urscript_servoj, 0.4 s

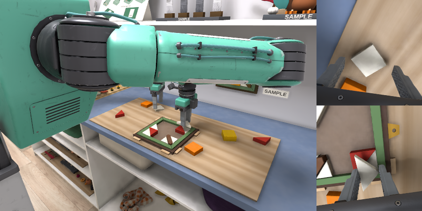R joints 83 43 -104 108 78 -73 -24, 532 -193 64, 0 0 -100, 100 2 0, 35. L joints 74 18 -91 75 -104 81 -14, 658 59 45, 0 0 -100, -95 -31 0, 86. Torso joints 667. Base. Camera -138 -569 484, 72 57 -41, 61 -79 -2
servoj([1.4459, 0.7549, -1.8214, 1.8844, 1.3698, -1.2813, -0.4181]) # right
rq_move(175) # right
servoj([1.2911, 0.3193, -1.5799, 1.3025, -1.8078, 1.4065, -0.2531]) # left
rq_move(56) # left
set_torso([0.667])
set_base([0.000, 0.000, 0.0000])

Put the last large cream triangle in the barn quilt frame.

servoj([1.4381, 0.7031, -1.8111, 1.8889, 1.3631, -1.2943, -0.0426]) # right
rq_move(195) # right
servoj([1.2921, 0.3197, -1.5795, 1.3037, -1.8072, 1.4074, -0.2525]) # left
set_base([0.000, 0.000, 0.0001])
